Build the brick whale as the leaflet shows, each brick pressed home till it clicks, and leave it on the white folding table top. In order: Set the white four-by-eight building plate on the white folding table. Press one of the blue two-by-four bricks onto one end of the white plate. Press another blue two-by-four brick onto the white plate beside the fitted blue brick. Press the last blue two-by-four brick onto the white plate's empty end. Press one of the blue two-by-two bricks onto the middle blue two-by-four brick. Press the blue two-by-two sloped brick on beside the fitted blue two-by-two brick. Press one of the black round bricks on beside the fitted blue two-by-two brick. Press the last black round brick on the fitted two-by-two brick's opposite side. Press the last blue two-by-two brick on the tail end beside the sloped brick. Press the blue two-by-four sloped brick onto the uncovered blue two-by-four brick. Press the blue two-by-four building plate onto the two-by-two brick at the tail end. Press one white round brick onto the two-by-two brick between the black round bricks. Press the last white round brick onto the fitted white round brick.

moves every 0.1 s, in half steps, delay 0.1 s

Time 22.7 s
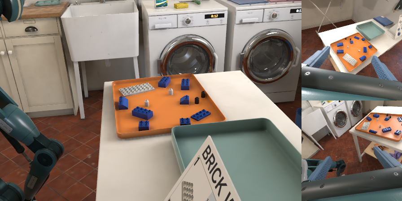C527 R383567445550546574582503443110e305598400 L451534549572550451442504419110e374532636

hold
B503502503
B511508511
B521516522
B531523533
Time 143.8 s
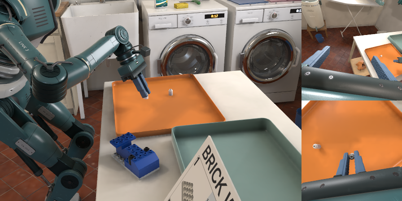C527 R491613484539591486464501407014e432574428 L479534609583550474468504405110e380532670

R494464417501516502500
R494484400501518502500
R495496397500520500500
R492500394500520500500
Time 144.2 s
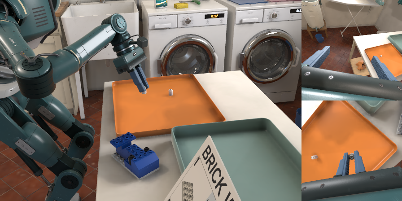C527 R490603468537591482454501411014e426568419 L479534609583550474468504405110e380532670

R492500394498520501500
R494500392500520500500
R493502395500520500500
R492500394500520500500
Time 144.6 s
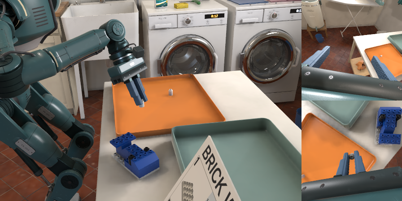C527 R489603445534591477441501419014e413562410 L479534609583550474468504405110e380532670

R493500395500518500500
R493500395500518500500
R493500395500520500500
R492504401500520500500
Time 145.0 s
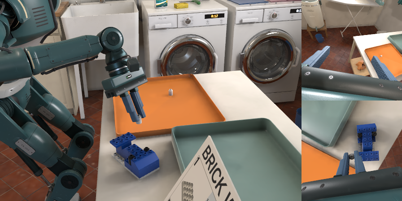C527 R487603422530591473430501428014e403556405 L479534609583550474468504405110e380532670

R494510410500516500500
R495526443500510500500
R499536477
R499528496
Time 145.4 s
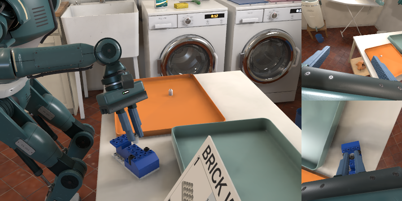C527 R486606404527592470422502437014e399553403 L479534609583550474468504405110e380532670

R500512500
hold
hold
hold
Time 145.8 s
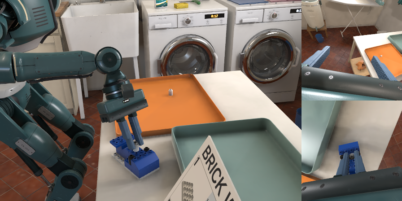C527 R486610403526591469422502437014e399553403 L479534609583550474468504405110e380532670

R501504502
R501510502
R501512502
R500508500
R500508500
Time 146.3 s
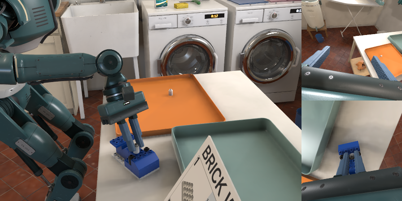C527 R486612403526591469422502437014e399554403 L479534609583550474468504405110e380532670

R500508500
R500506500
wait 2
R500500500
R500496500
hold
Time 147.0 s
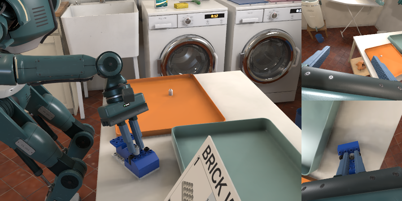C527 R486613403527591469422502437014e399554403 L479534609583550474468504405110e380532670

R501496502
R501500502
R500502500
R500504500
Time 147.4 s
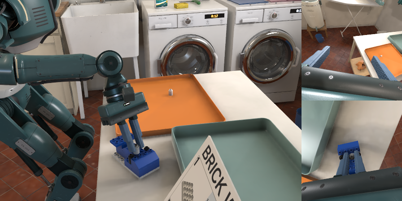C527 R486612404526591469422502437014e399554403 L479534609583550474468504405110e380532670

R500506500
R498512501
R497520502501500502500
hold
